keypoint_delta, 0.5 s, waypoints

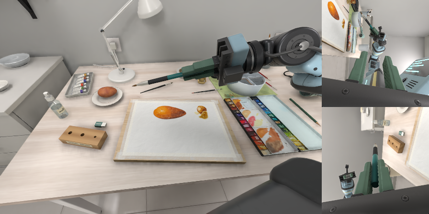R 67 171 292, -95 31 6, 31 90 29, 11. L -296 130 56, 81 6 59, 17 -98 -14, 29. Base. Head -21 45. Camera 437, 0 71 71, 100 0 0

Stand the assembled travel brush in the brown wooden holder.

R385552439506410446481392440 L541518597500500501500500501 B500500500
